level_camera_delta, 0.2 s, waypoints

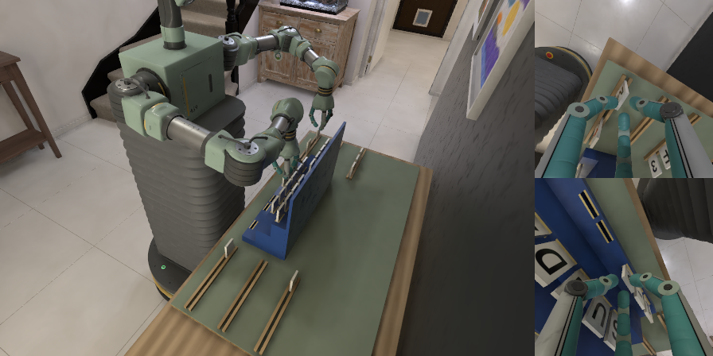R 94 700 809, 5 100 -2, -5 2 100, 20, tips 0 -18 146, 16 9 147, -15 8 146. L 267 716 1154, 4 100 -3, 85 -2 52, 20, tips 0 18 146, 15 -9 146, -15 -9 146. Base. Camera 804, 3 67 74, 100 -4 0

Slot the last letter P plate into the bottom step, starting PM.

R469491456500500500501t500500500i500500500m500500500 L500500500t500500500i500500500m500500500 B500500500
